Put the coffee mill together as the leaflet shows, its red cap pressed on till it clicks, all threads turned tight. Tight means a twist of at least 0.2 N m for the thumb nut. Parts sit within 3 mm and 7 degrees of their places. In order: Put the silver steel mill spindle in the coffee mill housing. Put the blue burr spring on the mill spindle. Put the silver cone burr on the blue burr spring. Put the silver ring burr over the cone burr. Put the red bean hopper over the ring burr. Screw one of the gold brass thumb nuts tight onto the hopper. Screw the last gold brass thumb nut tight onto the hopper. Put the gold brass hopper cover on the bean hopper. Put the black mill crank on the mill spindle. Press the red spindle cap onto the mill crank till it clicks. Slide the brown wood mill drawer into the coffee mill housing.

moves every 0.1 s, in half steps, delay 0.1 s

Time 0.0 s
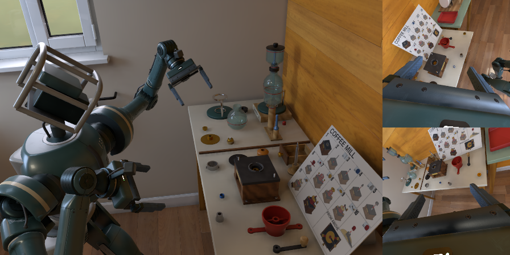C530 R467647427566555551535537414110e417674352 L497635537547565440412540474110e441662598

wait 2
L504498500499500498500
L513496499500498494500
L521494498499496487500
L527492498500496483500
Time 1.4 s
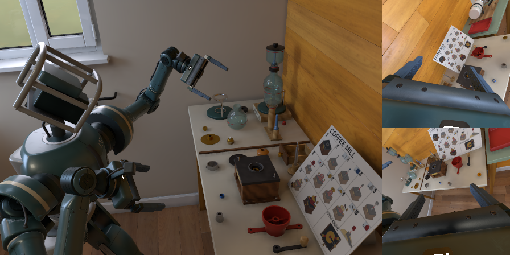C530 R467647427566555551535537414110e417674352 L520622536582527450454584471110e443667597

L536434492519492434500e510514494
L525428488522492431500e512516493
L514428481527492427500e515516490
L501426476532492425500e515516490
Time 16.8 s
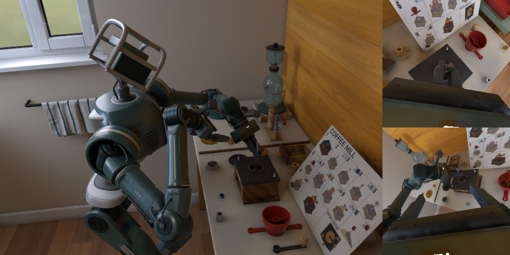C530 R513647502557555561549537421110e477674420 L552695522545576453428500431011e516678618

L501510502
L501510502
L500510500
L500508500
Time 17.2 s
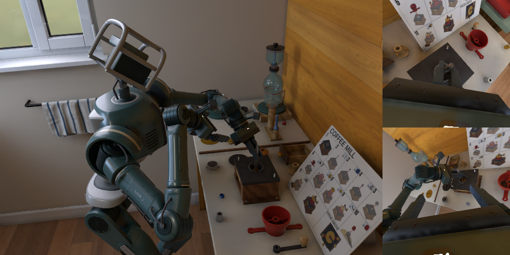C530 R513647502557555561549537421110e477674420 L552697522545576452428499431011e515680619

hold
hold
L500500500500500500517
hold
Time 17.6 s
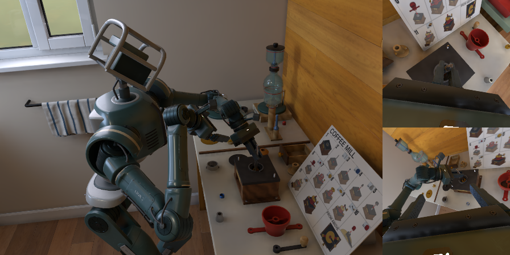C530 R513647502557555561549537421110e477674420 L552698522545576452428500431011e515680619

hold
hold
hold
hold
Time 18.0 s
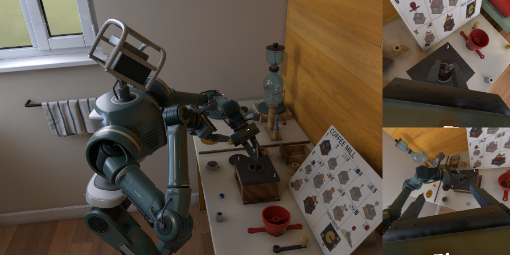C530 R513647502557555561549537421110e477674420 L552698522545576452428500431028e515680619

hold
hold
hold
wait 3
L488486513
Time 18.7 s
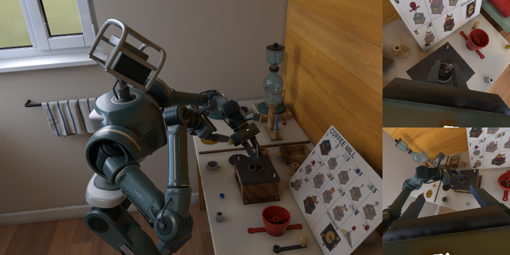C530 R513647502557555561549537421110e477674420 L552698522545576452428500431028e515680619

L476472525
L466464533500502500500
L458468530503504501512
L445490507503512501500
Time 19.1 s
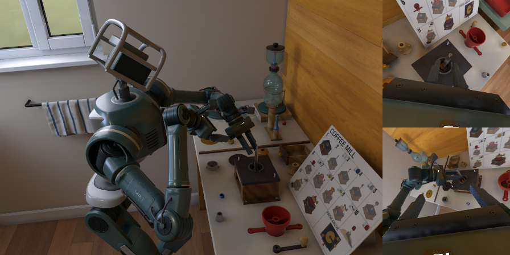C530 R513647502557555561549537421110e477674420 L547692528544576452427500432029e514678623

L432518482501520502500e496504506
L428546466501526502500
L429558462503526501500
L428564460503526503500
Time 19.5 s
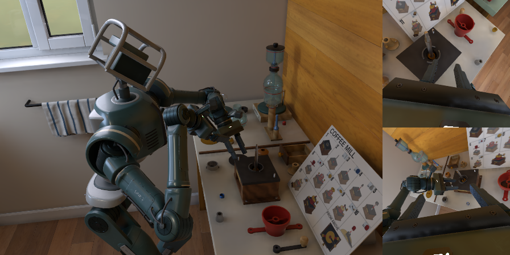C530 R513647502557555561549537421110e477674420 L531699523535577447416500445040e513680624

L430566459503526503500
L437572461501524502500
L447574465501522502500
L467566472501514502500
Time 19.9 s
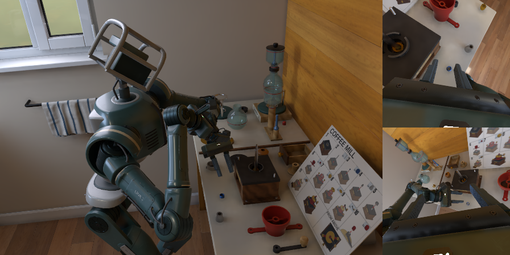C530 R513647502557555561549537421110e477674420 L517714515524578442408499461040e511689619

L487554479500506500500
L497534488
L500514496500502500500
L501502497
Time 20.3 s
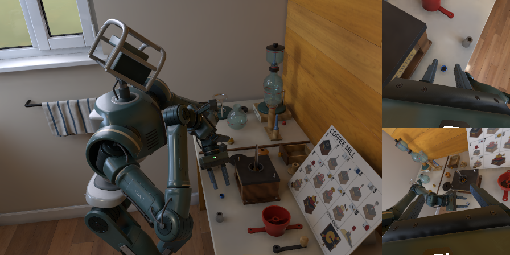C530 R513647502557555561549537421110e477674420 L515721512522578442407499464040e509693617

hold
hold
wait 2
L502520499
L501540497500498500500
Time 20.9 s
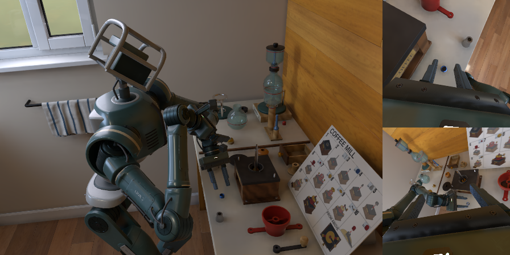C530 R513647502557555561549537421110e477674420 L516722511522578442407499464040e509693617

L501548497
L501540497
L502526499
L500512500
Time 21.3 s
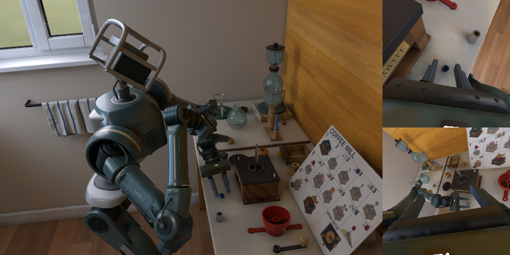C530 R513647502557555561549537421110e477674420 L516731511522578442407499463040e507697617

L500504500
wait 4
L500500500500500500470
hold
hold
